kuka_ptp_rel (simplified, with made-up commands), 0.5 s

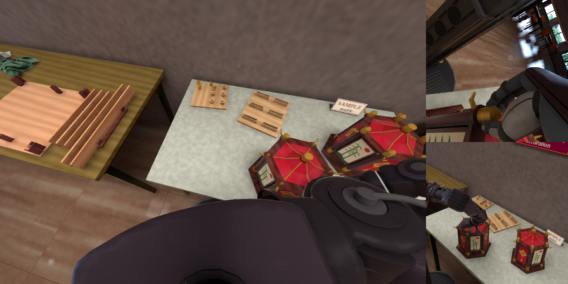R joints 57 130 -106 127 136 -55 -148, 111 -346 225, 29 9 -95, -21 98 3, 13, tips 13 24 104, 20 50 105, 6 50 105, -8 36 47, -18 35 43. Torso joints 743. Base. Camera 112 -17 685, 46 -10 -88, -21 -98 0

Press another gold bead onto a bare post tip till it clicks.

PTP_REL {A1 -0.19, A2 -2.44, A3 -2.44, A4 -1.72, A5 0.32, A6 1.81, A7 -1.69}
GRIP(0.0)
SET_thumb({thumb_x 0.8, thumb_y 7.8, thumb_z -4.3})
SET_index({index_x 0.0, index_y -2.8, index_z -1.5})
SET_middle({middle_x -0.3, middle_y -3.3, middle_z -1.4})
